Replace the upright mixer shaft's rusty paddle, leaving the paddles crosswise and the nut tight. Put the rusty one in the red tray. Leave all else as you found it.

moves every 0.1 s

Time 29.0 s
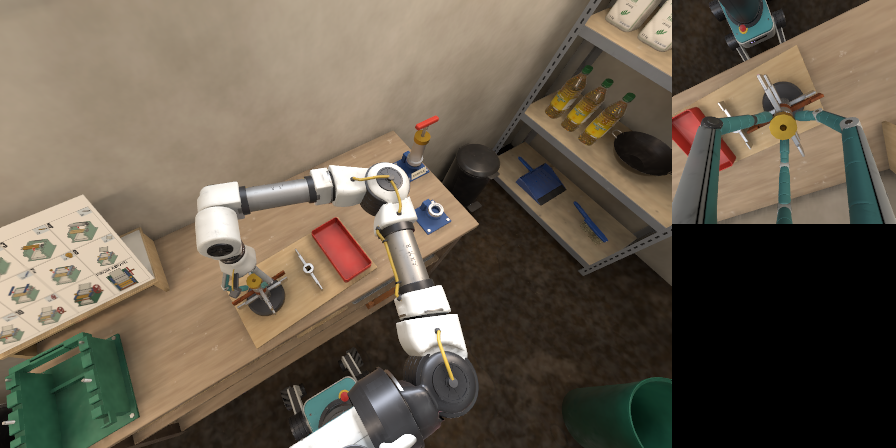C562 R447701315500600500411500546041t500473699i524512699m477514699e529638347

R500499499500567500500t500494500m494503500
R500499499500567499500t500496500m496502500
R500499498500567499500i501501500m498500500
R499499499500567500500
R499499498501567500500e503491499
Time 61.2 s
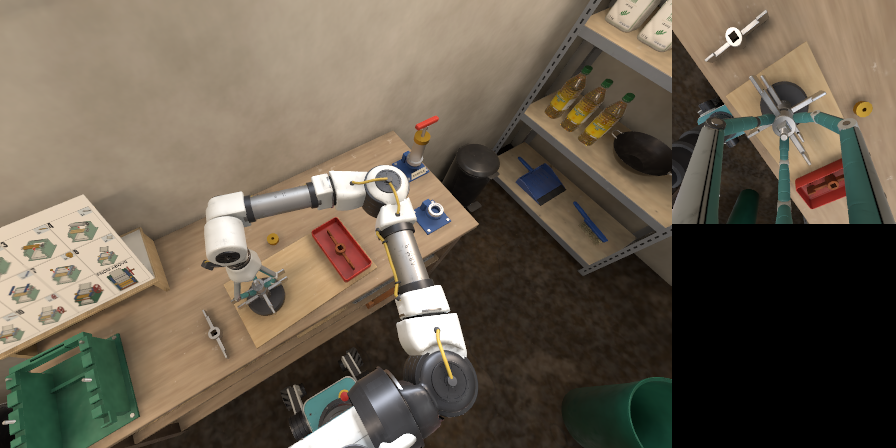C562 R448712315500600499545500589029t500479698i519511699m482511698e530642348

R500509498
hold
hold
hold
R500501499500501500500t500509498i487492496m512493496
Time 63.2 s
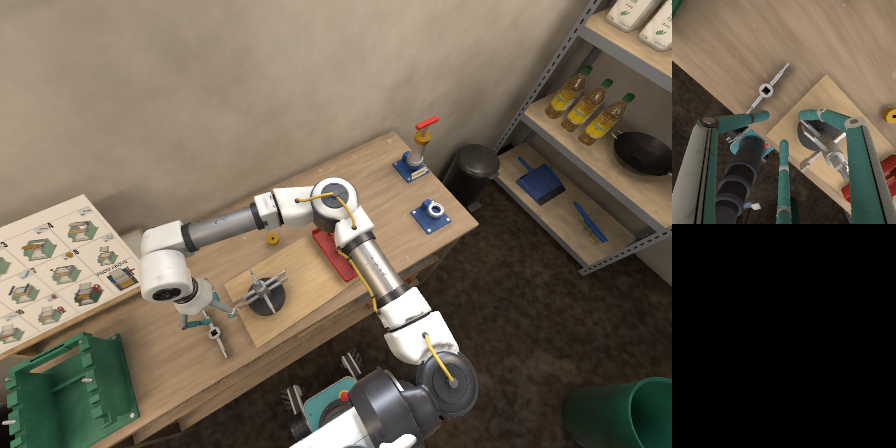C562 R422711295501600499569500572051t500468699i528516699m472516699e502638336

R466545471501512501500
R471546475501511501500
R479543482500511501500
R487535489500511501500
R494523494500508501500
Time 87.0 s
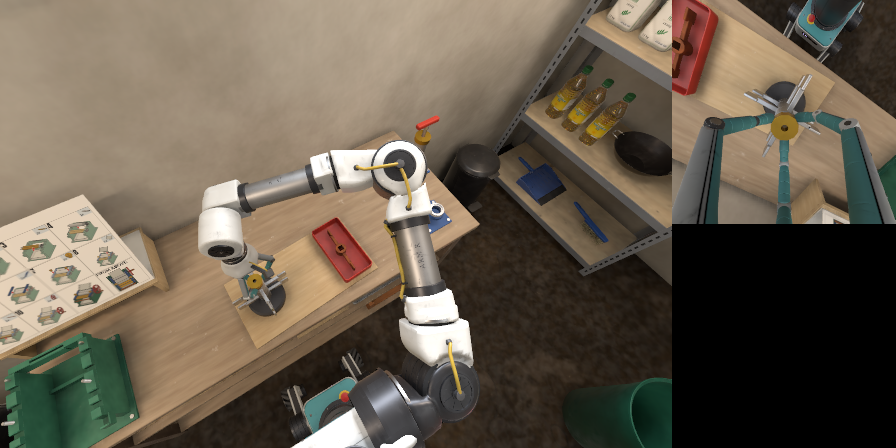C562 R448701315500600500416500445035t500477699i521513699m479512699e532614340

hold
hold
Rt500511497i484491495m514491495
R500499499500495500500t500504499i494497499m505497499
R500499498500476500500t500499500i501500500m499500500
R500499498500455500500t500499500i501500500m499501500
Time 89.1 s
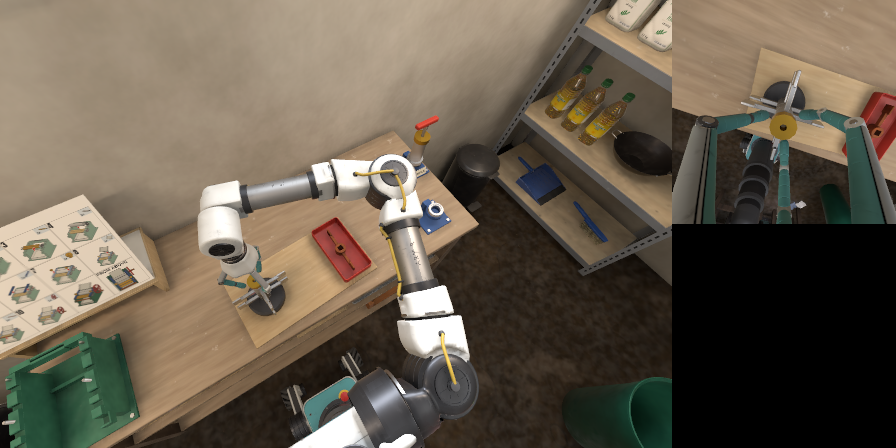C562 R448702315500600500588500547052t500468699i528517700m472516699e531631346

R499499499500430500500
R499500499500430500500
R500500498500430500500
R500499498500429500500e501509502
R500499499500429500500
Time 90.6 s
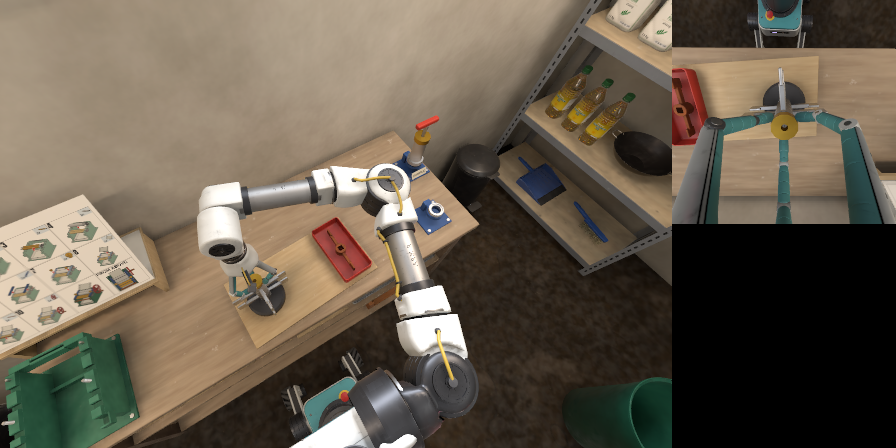C562 R448701315500600500400500497037t500476700i522514701m478512700e530640347

Rt500506497i490493496m510495496
Rt500514495i480487492m521489492
Rt500513495m520489493
Ri481488493m519490494
R500499498501512500500
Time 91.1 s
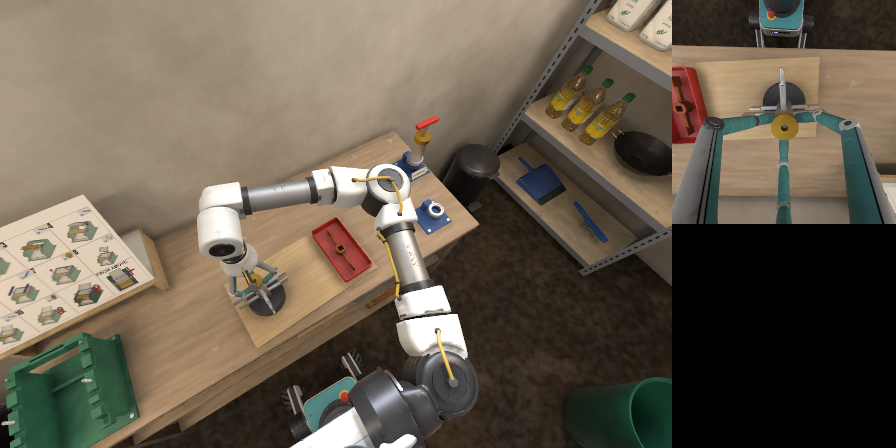C562 R448701315500600500400500497035t500477698i521513699m479512699e530640347

R499499499501534500500t500512497
R499499499500554500500m518490494e501493499
R499499498500565500500
R500499499500569500500
R500499499500571500500
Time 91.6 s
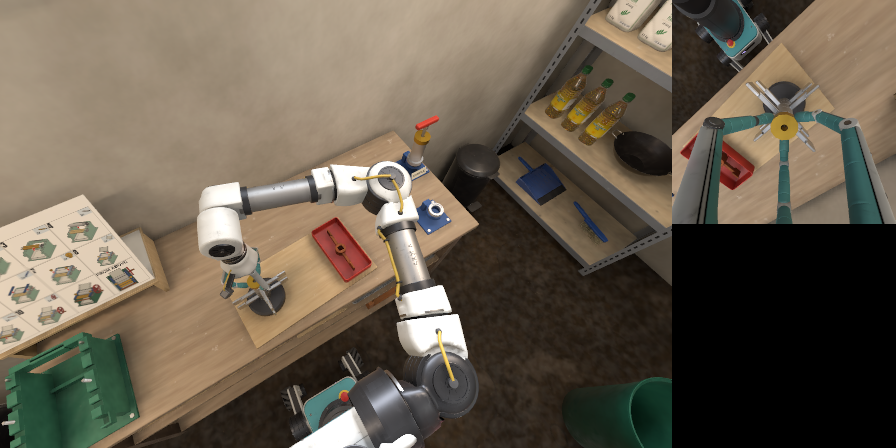C562 R448702315500600500428500569035t500476699i522512699m480512699e530637347

R500499499500571500500
R499499499500571500500e502492499
R499499499500571500500i480491493m517490494
R499499499500572500500
R500499499500572500500
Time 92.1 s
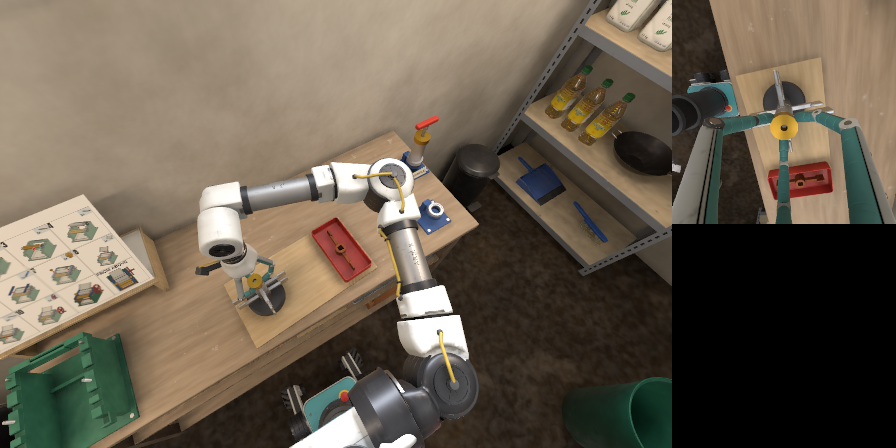C562 R448702315500600500512500599035t500476699i521512699m479512699e530634347

R500499499500571500500
R500499499500571499500t500514496i480490493m519490494e503491499
R500499499500571499500t500517495i477488492m522489492
R500499499500571499500t500519494i474487490m524487491
R500499499501571500500t500520494i473486490m525487490
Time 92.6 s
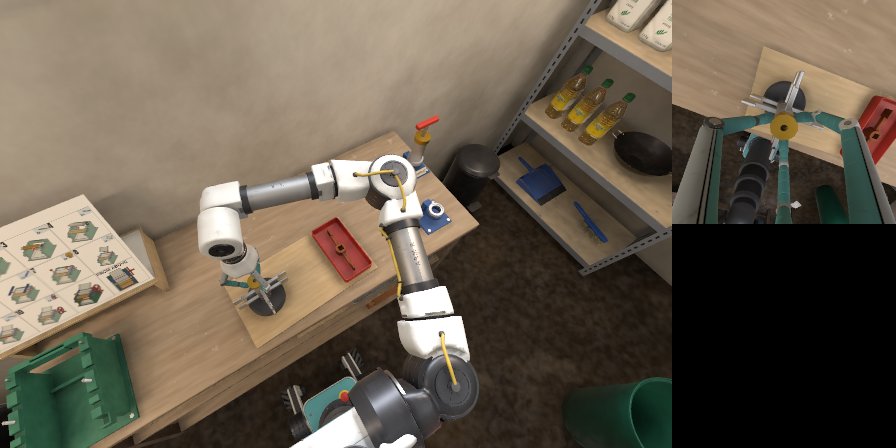C562 R448702315500600499595500532035t500476699i521512699m479511699e531631346

R500499499501571500500
R500499499500571500500t500519494m526486490e503489498
R500499499500571500500
R500499500500571500500
R500499499500572500500t500517495i476487491m523488491
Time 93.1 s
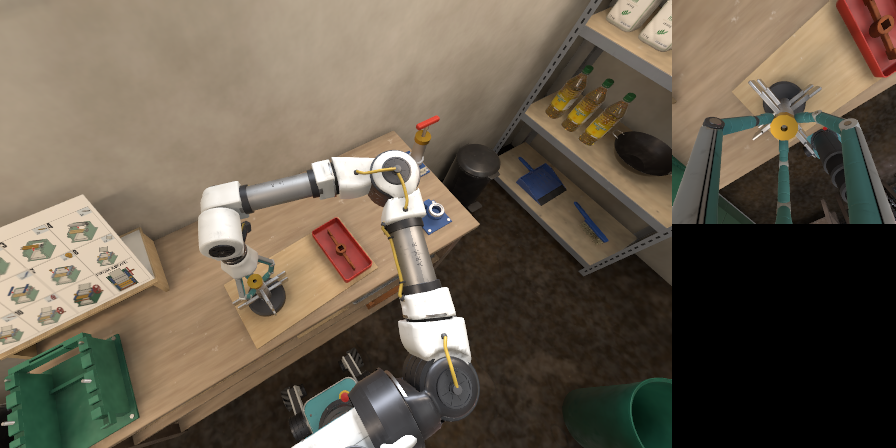C562 R448701315500600500576500435034t500477698i521513699m479512699e532626345

R500499499500572500500t500519494i474485490m526486490
R501499499500571499500e502487496
R500498499500571499500
R500498499500571499500
R500499499500571500500
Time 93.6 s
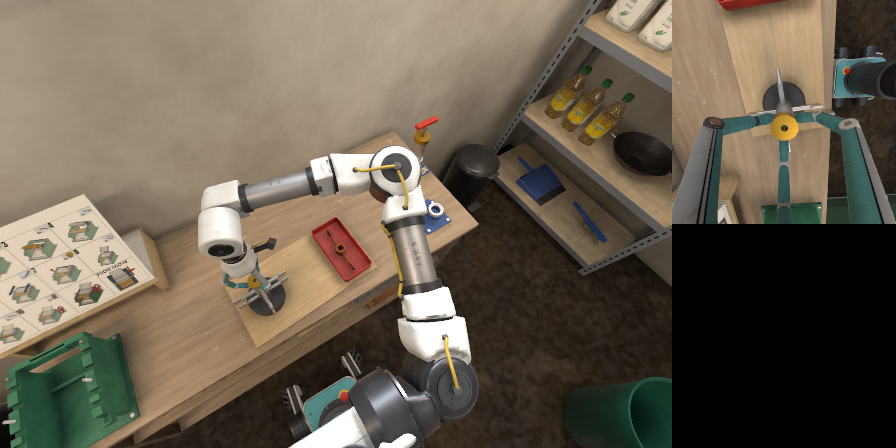C562 R448702316500600500483500401034t500477698i521513699m479512699e532621344

R500499499500571500500e501486495
R500499498501571500500t500515496i477487492m522488492
R500498498501559500500t500512497i480489493m520489493
R500498498500537500500t500511497i480490493m518490494
R500499499500517500500t500512497
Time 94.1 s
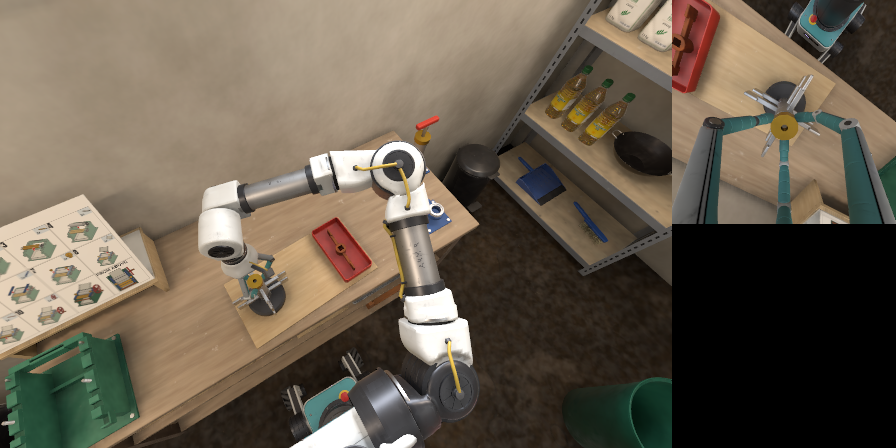C562 R448702315500600500417500444035t500477698i521513699m479512699e532615341

hold
hold
hold
Rt500510497i484492495m515492495
R500498499500495500500t500503500i495497499m505497499
R500498499500476500500t500499500i501500500m499500500
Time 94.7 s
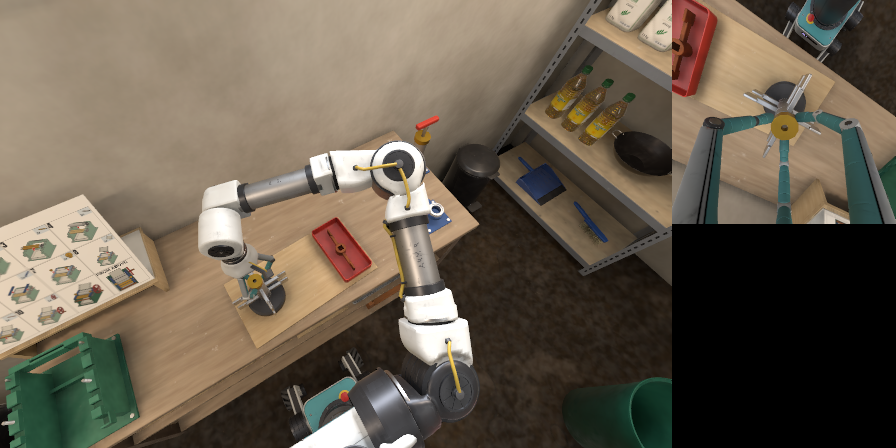C562 R448702315500600500418500443037t500476699i522514700m479512699e532615341

R500499498500455500500t500499500i501500500m499501500
R500499498500439500500t500498500i502500500m499501500
R499499498500432500500t500498500i502501500m499502500e499515505
R499499498500430500500t500494500i504502500m496503500
R499499499501430500500i504502500m495503500
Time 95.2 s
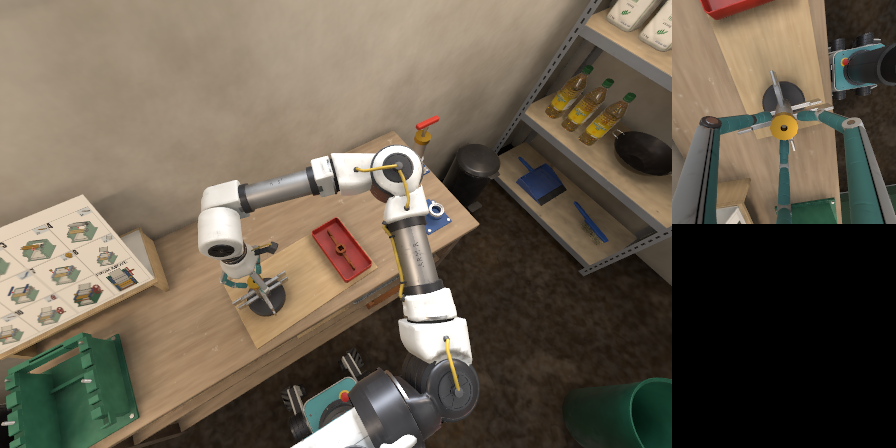C562 R448701315500600500491500400047t500470699i526516700m474515700e532620343

R500499499501430500500m497502500
R500499499500430500500t500499501
R500499498500429500500t500499501e501513504
R500500498500429500500
R499499499500429500500
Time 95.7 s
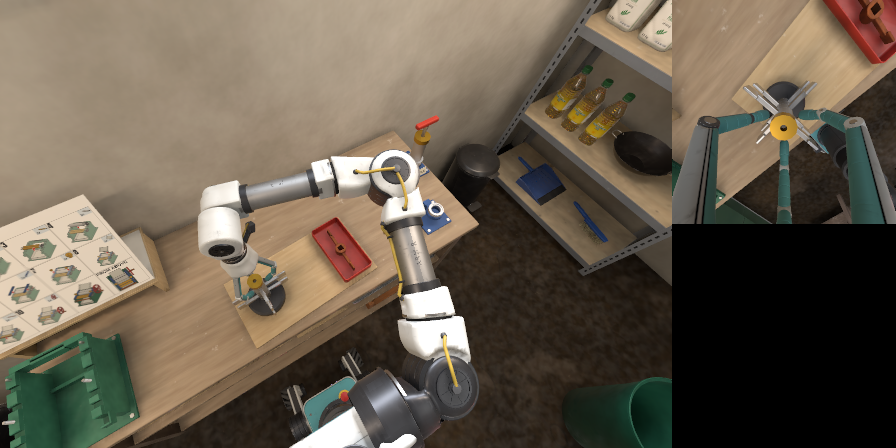C562 R448702315500600500580500441052t500468700i528516700m472517700e531626345

R500500499500430500500
R499499499500430500500
R500499499500430500500e502510503
R499498498500429501500
R500499498500429500500
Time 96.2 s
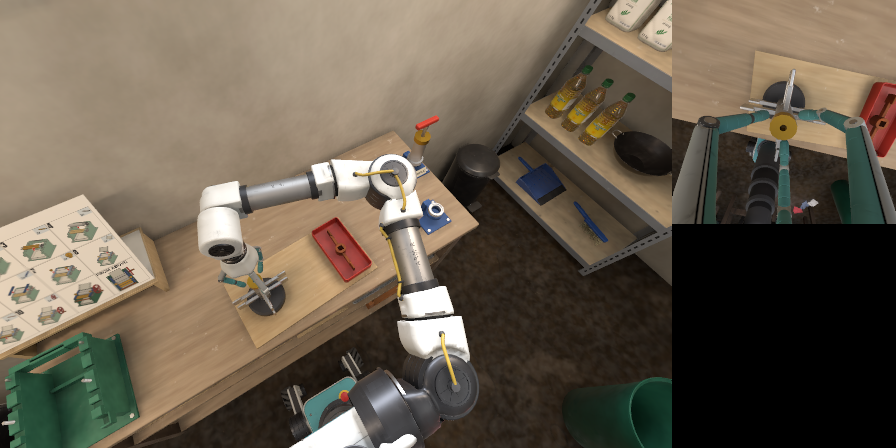C562 R448702315500600500593500537052t500468700i528516700m472517700e531630346

R500499498500429500500
R499499499500430500500
R499499499500430500500e501509502
R499499499500430500500
R500499498500429500500
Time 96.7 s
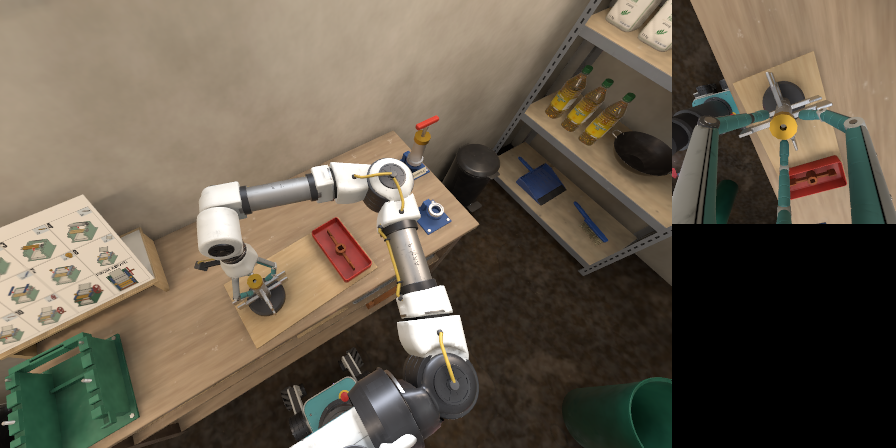C562 R448702315500600500517500599052t500468700i528516700m472517700e530634346

R500499498500429500500
R500500498500429500500e500507501
R500500499500430500500
R499499499500430500500
R499499499500430500500
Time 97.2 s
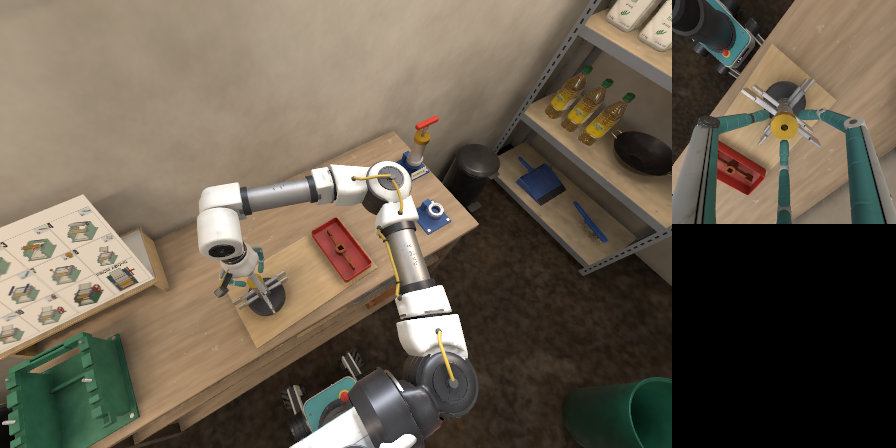C562 R448702315500600500425500566052t500468700i528516700m472517700e530637347

R499499499500429500500
R500499498500433500500t500503500i497498500m502498500
R500498498500451500500t500509500i492495500m507495500
R500499498500471500500t500513500i489494500m510494500
Rt500513500i489494500m511494500
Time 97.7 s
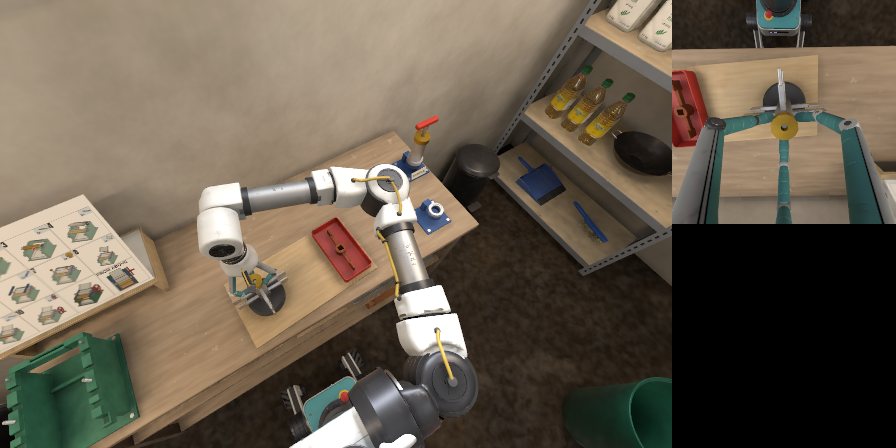C562 R448702315500600500400500500038t500475700i522513700m478513700e529640347

Rt500504498i494496498m505498498
Rt500511495i485489493m515492494
Rt500519493i476483489m525487490
Rt500521493i474482489m527486490
Rt500514496i482488494m518491494
R500499499500512500500e502496500
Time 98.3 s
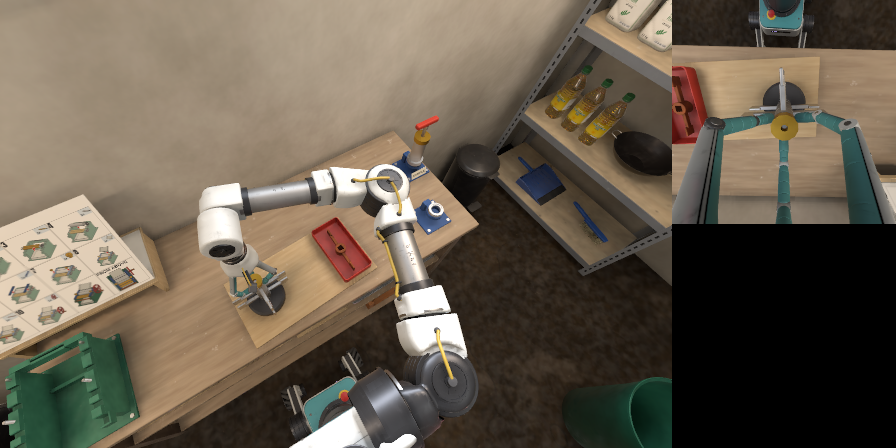C562 R448702315500600500400500496035t500477699i521513699m479512699e529640347

R500499499500534500500
R500499499500554500500i482488493
R499499499500565500500
R499499499500569500500
R499499499500571500500
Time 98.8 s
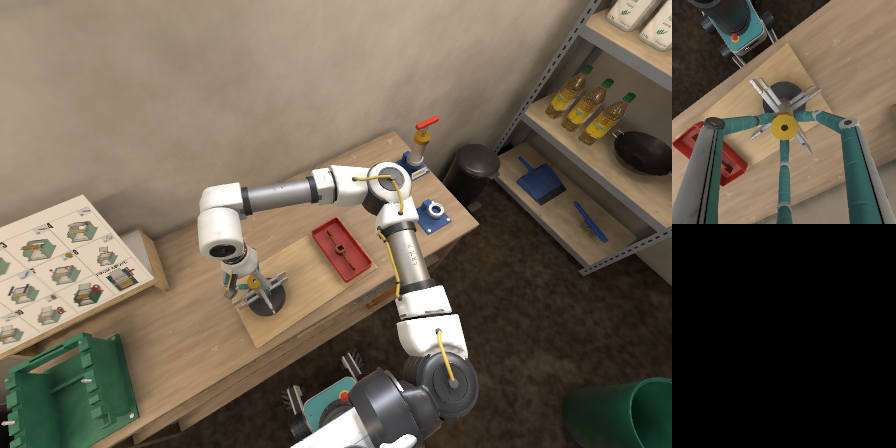C562 R448702315500600500415500553035t500477699i522512699m480513699e530638347

R499499499500571499500e502491499
R499499499500571499500t500515496i479489493m517489494
R499499499500571500500t500517495i476488492m520487493
R500499499501571500500t500520494i474486490m522486491
R500499499501571500500t500517495i477487492m521488493
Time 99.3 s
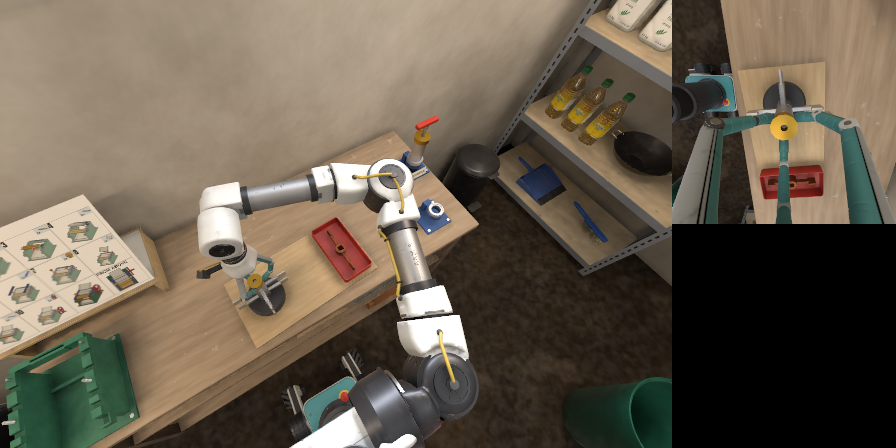C562 R448702315500600500512500599035t500476699i521512699m479512699e530635347

R500499499500571500500t500520494i475486490m523487491
R500499499500572500500i473485490m524486491e503492499
R500499500500572500500
R500499499500571499500i474485490
R500499499500571500500
